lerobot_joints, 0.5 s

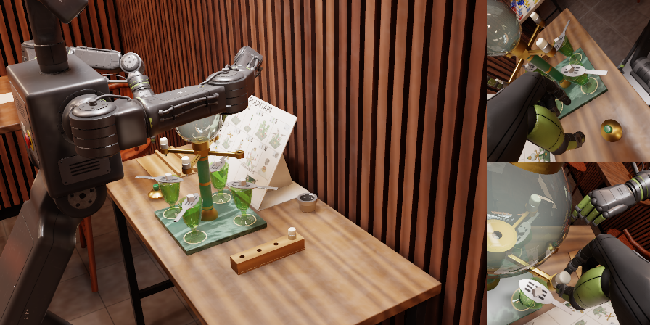R joints 89 -5 -91 50 129 -84 -81, 446 121 255, -5 -1 -100, -70 71 3, 5, tips 17 32 124, 16 59 125, 7 45 63, -10 43 56, -22 42 51. L joints 89 89 -100 124 118 -62 -65, 298 279 213, 0 0 -100, 0 100 0, 30, tips 15 -16 125, 15 -78 126, 7 -44 74, -10 -40 66, -21 -39 60. Torso joints 441. Base. Camera -187 -1270 858, 42 80 -43, 87 -49 -7
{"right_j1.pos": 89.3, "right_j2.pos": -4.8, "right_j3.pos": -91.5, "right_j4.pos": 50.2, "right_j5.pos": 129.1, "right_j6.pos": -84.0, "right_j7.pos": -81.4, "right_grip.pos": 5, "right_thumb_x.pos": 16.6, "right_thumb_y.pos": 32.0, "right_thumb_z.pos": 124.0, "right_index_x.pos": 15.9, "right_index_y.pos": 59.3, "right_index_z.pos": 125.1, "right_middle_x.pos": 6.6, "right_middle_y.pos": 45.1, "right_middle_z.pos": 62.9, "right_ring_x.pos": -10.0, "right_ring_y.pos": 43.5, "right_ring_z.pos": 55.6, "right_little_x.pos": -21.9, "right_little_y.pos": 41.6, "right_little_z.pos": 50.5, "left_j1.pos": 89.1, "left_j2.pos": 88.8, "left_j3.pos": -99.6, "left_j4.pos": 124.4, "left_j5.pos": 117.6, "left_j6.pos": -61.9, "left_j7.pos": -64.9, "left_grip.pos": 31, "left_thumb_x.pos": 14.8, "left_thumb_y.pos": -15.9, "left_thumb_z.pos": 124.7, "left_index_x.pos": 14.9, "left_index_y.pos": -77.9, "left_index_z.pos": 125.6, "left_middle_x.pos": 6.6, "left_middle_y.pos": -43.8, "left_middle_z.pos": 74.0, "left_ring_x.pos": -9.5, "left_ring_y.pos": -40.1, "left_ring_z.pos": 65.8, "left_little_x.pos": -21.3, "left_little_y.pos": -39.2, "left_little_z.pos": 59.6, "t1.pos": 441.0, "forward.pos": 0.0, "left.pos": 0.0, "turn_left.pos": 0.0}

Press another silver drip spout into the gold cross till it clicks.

{"right_j1.pos": 89.5, "right_j2.pos": -4.3, "right_j3.pos": -91.1, "right_j4.pos": 50.9, "right_j5.pos": 129.1, "right_j6.pos": -83.9, "right_j7.pos": -81.0, "right_grip.pos": 0, "right_thumb_x.pos": 18.4, "right_thumb_y.pos": 59.6, "right_thumb_z.pos": 113.1, "right_index_x.pos": 20.8, "right_index_y.pos": 32.6, "right_index_z.pos": 112.7, "right_middle_x.pos": 6.6, "right_middle_y.pos": 45.3, "right_middle_z.pos": 63.0, "right_ring_x.pos": -10.1, "right_ring_y.pos": 43.7, "right_ring_z.pos": 55.4, "right_little_x.pos": -21.5, "right_little_y.pos": 41.6, "right_little_z.pos": 50.5, "left_j1.pos": 89.1, "left_j2.pos": 88.8, "left_j3.pos": -99.5, "left_j4.pos": 124.7, "left_j5.pos": 117.4, "left_j6.pos": -61.8, "left_j7.pos": -64.6, "left_grip.pos": 31, "left_thumb_x.pos": 14.9, "left_thumb_y.pos": -15.7, "left_thumb_z.pos": 124.7, "left_index_x.pos": 15.0, "left_index_y.pos": -77.9, "left_index_z.pos": 125.6, "left_middle_x.pos": 6.6, "left_middle_y.pos": -43.8, "left_middle_z.pos": 74.1, "left_ring_x.pos": -9.6, "left_ring_y.pos": -40.1, "left_ring_z.pos": 65.4, "left_little_x.pos": -20.7, "left_little_y.pos": -39.1, "left_little_z.pos": 58.9, "t1.pos": 441.3, "forward.pos": 0.0, "left.pos": 0.0, "turn_left.pos": 0.0}
